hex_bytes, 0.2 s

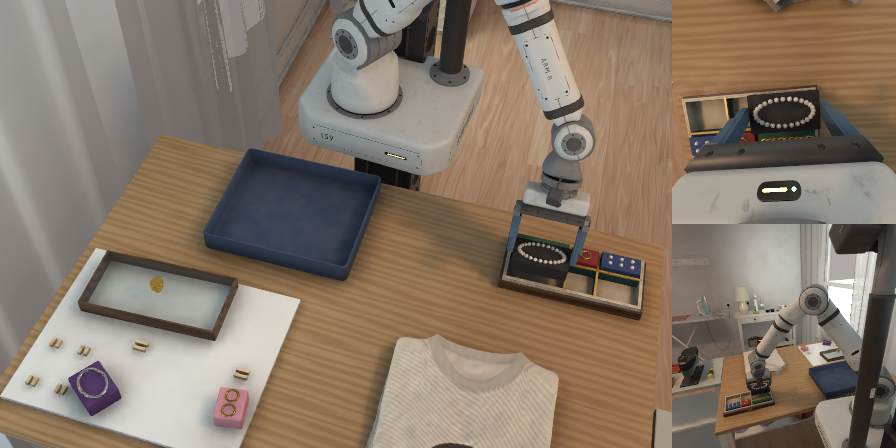R 377 1167 961, -12 93 -36, -95 0 30, 102. Base. Camera 1248, 0 75 66, 100 0 0

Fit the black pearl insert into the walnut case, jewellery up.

7E98008197F87E47FC20C800800800
